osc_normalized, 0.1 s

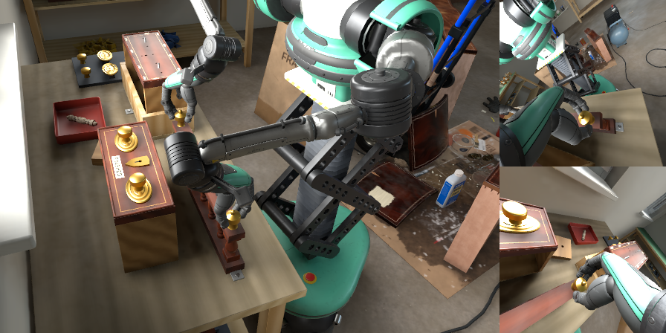R 444 -61 141, 1 1 -100, 47 -88 0, 25, tips 15 25 125, 24 65 126, 7 65 126, -10 43 56, -22 42 51. L 508 281 139, 0 0 -100, 95 30 0, 25, tips 15 -25 124, 24 -65 125, 7 -64 125, -10 -43 56, -22 -42 51. Camera 838 775 773, -45 -61 -65, -83 55 6

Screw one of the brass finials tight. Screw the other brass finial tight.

[0.000, 0.001, 0.000, -0.002, -0.004, 0.350, 0.42, -0.001, -0.009, 0.000, 0.000, 0.008, -0.001, 0.001, 0.008, 0.000, 0.000, 0.000, 0.000, 0.000, 0.000, 0.000, -0.001, 0.001, 0.000, 0.000, 0.002, 0.354, 0.40, -0.001, 0.007, 0.000, 0.001, -0.009, 0.000, 0.000, -0.010, 0.000, 0.000, 0.000, 0.000, 0.000, 0.000, 0.000]
